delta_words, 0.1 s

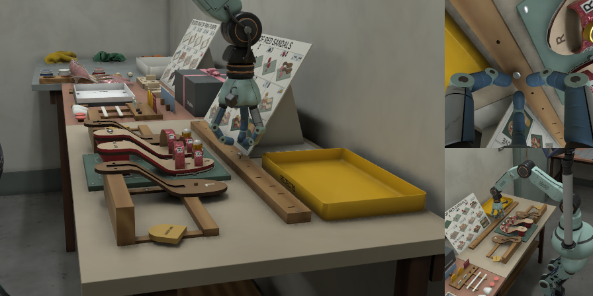R 42 324 1208, 1 100 0, -72 1 69, 24, tips 0 -20 133, 18 10 132, -18 10 133. Base. Camera 377, 0 27 96, 100 -1 0

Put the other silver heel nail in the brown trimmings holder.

R left 31 up 18 away 1 cw 6 close 6t500503499i496498498m505497498
